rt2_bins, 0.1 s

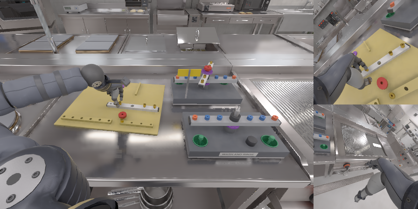R 457 -329 351, 0 0 -100, 100 0 0, 96, tips 15 -12 123, 21 106 124, 4 106 125, -13 107 122, -28 104 102. L 409 545 69, 4 1 -100, -85 -53 -4, 16, tips 15 -26 124, 16 -69 126, 6 -43 70, -10 -40 63, -22 -39 56. Base. Head 41 39. Camera 114 57 500, 58 51 -64, 66 -75 0

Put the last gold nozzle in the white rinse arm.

0 128 128 128 128 128 128 0 128 128 128 128 128 128 128 128 128 128 128 128 128 128 128 124 123 128 128 129 113 211 128 128 128 128 128 128 128 128 127 128 128 129 128 128 128 128 128 128 128 128
